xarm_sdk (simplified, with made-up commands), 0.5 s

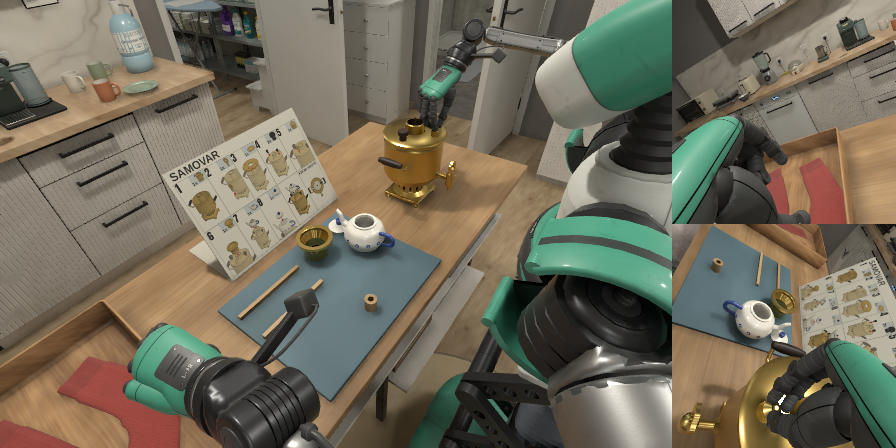R 443 -351 247, -2 0 -100, 39 92 -1, 4, tips 15 37 125, 24 56 126, 6 56 125, -10 40 66, -21 39 60. L 413 455 279, 49 -10 -86, -85 -25 -46, 32, tips 16 -14 124, 15 -79 126, 6 -44 74, -10 -40 66, -21 -39 60. Base. Camera 95 520 699, 48 -59 -65, -80 -59 -6
right.set_servo_cartesian([443.5, -350.6, 247.1, -179.7, -1.1, 157.0])
right.set_gripper_position(34)
right.move_thumb(15.4, 37.2, 124.6)
right.move_index(23.8, 56.3, 125.9)
right.move_middle(6.2, 55.8, 124.9)
right.move_ring(-9.8, 40.3, 66.0)
right.move_little(-21.0, 39.1, 59.6)
left.set_servo_cartesian([412.6, 455.1, 279.5, -152.0, -11.9, -80.2])
left.set_gripper_position(284)
left.move_thumb(15.6, -14.4, 124.1)
left.move_index(15.3, -79.1, 125.8)
left.move_middle(6.2, -43.7, 74.1)
left.move_ring(-9.8, -40.3, 66.2)
left.move_little(-21.4, -39.3, 59.7)
base.move(0.0, 0.0, 0.0)

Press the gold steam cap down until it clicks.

right.set_servo_cartesian([442.4, -351.0, 230.9, -179.6, -1.2, 157.0])
right.set_gripper_position(39)
right.move_thumb(15.4, 37.4, 124.6)
right.move_index(23.8, 56.2, 125.9)
right.move_middle(6.5, 58.0, 126.4)
right.move_ring(-9.8, 40.2, 66.5)
right.move_little(-20.7, 39.2, 59.7)
left.set_servo_cartesian([412.7, 455.1, 279.5, -152.0, -11.9, -80.2])
left.set_gripper_position(285)
left.move_thumb(15.5, -14.1, 124.1)
left.move_index(15.3, -79.0, 125.8)
left.move_middle(6.2, -43.7, 74.0)
left.move_ring(-9.9, -40.2, 65.4)
left.move_little(-20.9, -39.2, 59.0)
